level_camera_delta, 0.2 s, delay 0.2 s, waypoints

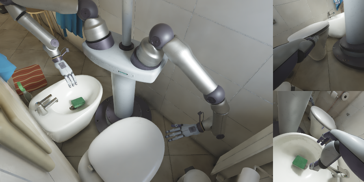R -406 841 754, -1 100 -1, 67 0 -74, 84, tips 16 1 137, 27 102 138, 5 102 138, -16 102 134. L 352 1016 464, -31 94 17, 91 24 34, 34, tips 61 -114 82, 34 -159 105, 6 -170 111, -22 -160 106. Camera 1380, 5 78 63, 100 -6 0

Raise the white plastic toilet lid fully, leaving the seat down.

R500501500500500500501t500499500i500500500m500501500r500500500 L480498495500500500499t500500500i500500500m500500500r500500500
